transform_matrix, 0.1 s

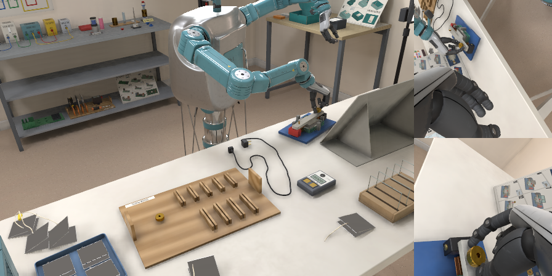R 539 -33 72, 0 0 -100, 88 47 0, 4, tips 1 33 124, 31 60 125, 7 45 70. L 496 368 271, 61 29 -73, 0 93 36, 22, tips 15 -28 124, 24 -65 125, 7 -66 125. Base. Camera 872 -1502 785, -46 74 -50, 87 50 -6
right matrix: -0.471 0.882 -0.002 0.539 0.882 0.471 -0.003 -0.033 -0.002 -0.003 -1.000 0.072; gripper: 0.004; thumb: 0.001 0.033 0.124; index: 0.031 0.060 0.125; middle: 0.007 0.045 0.070
left matrix: -0.789 0.000 0.615 0.496 0.223 0.932 0.287 0.368 -0.573 0.363 -0.735 0.271; gripper: 0.022; thumb: 0.015 -0.028 0.124; index: 0.024 -0.065 0.125; middle: 0.007 -0.066 0.125
base: 0.000 0.000 0.000

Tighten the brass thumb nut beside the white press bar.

right gripper: 0.000; thumb: 0.008 0.041 0.124; index: 0.026 0.052 0.124; middle: 0.007 0.045 0.069
left matrix: -0.789 0.000 0.615 0.496 0.223 0.932 0.287 0.368 -0.573 0.364 -0.735 0.271; thumb: 0.015 -0.029 0.124; middle: 0.007 -0.065 0.125
